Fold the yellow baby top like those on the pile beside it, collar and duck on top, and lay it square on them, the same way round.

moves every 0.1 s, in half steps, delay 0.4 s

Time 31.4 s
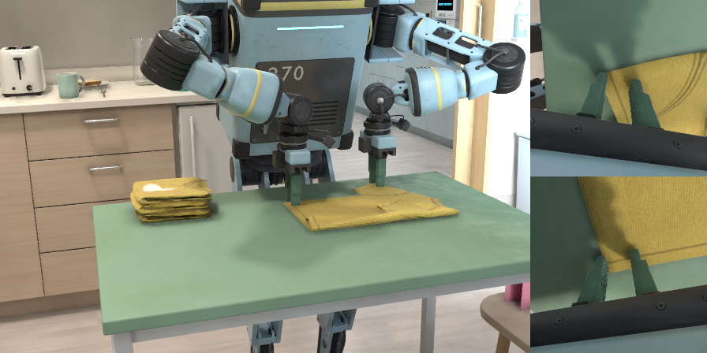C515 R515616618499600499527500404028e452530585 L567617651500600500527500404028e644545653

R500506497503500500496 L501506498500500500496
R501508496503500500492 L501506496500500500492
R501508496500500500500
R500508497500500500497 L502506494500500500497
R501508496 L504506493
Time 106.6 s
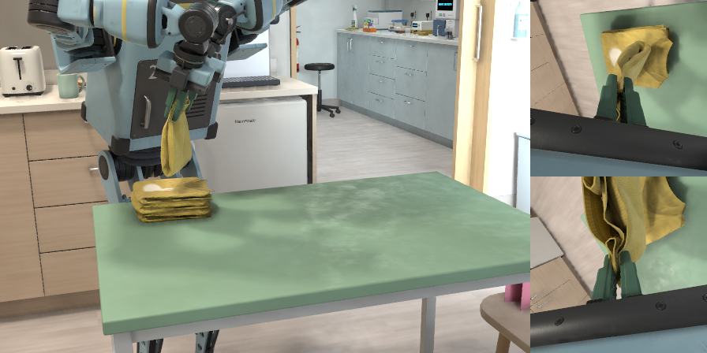C515 R449562600463590523592539494007e393502600 L449562626461591483592539495006e521492690

R493510496500482510500 L477508494500482510500
R493508496501484508500 L479508493498482509500
R494508498498484509500 L480510496498484509500
R496506499498486509500 L483508496499486507500
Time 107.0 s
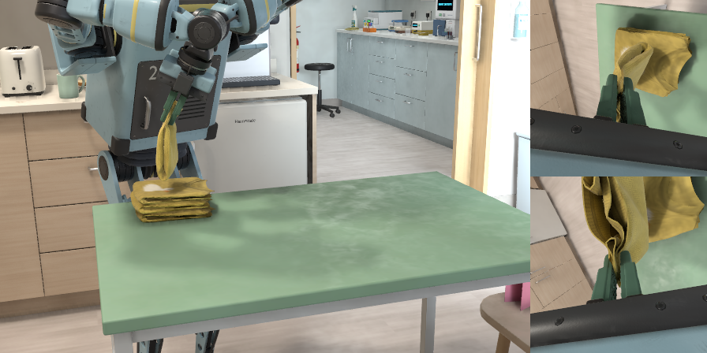C515 R447563599453587516588547509007e398500601 L443564625457587477588546509006e519491689

R497506500499488507500 L485506496499488507500
R498506499499490504500e510496503 L488504495498490506500
R497506497499492504500 L491504498499492504500
Re506488505 L496502499499496502500
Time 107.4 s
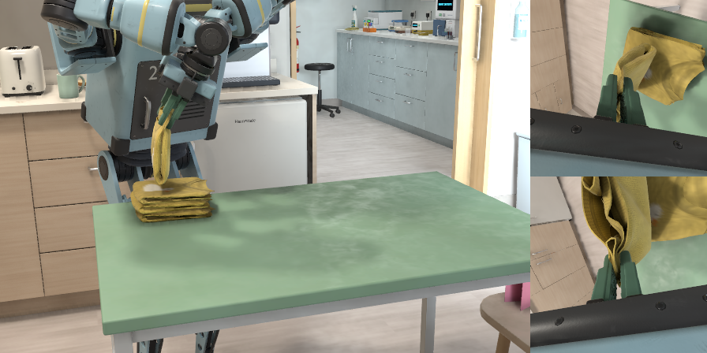C515 R445565599446583509583552518007e400500601 L438566624455584471584552519006e516489689

hold
L500500500
hold
hold
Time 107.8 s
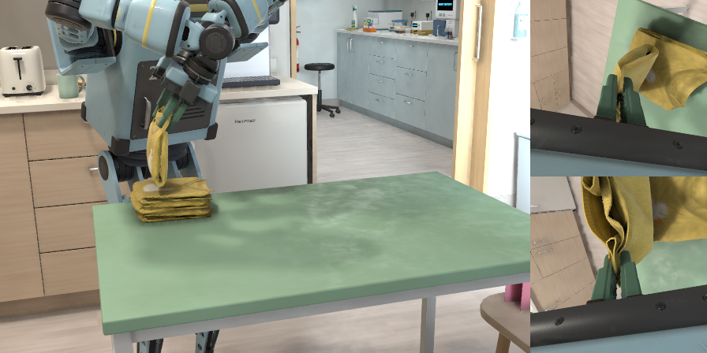C515 R445566599443582506581555522007e402499602 L437566623454582467581554523006e514488688

hold
hold
hold
hold
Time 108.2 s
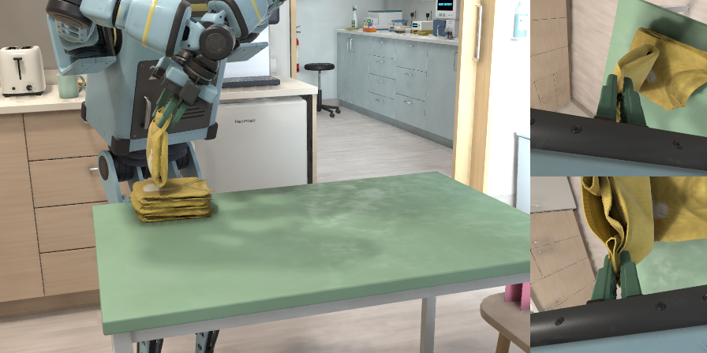C515 R445566598443582506581555522007e402499602 L437566623454582467581554522006e514488688

Le504508498
Le517526496
Re500500500 Le528546495
Le529552496
